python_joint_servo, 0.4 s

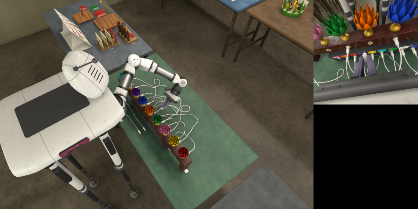R joints -44 107 112 100 38 97 133, 588 -31 965, -74 -6 -67, -6 100 -2, 10. Torso joints 681. Base. Camera 64 -723 2248, 32 47 -82, 81 -58 -2
arm.servo_j([-0.759, 1.863, 1.955, 1.748, 0.670, 1.692, 2.320])
arm.gripper.move(0.010)
torso.move(0.681)
base.move(0.000, 0.000, 0.000)

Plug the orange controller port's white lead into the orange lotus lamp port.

arm.servo_j([-0.790, 1.862, 1.986, 1.854, 0.782, 1.629, 2.340])
arm.gripper.move(0.000)
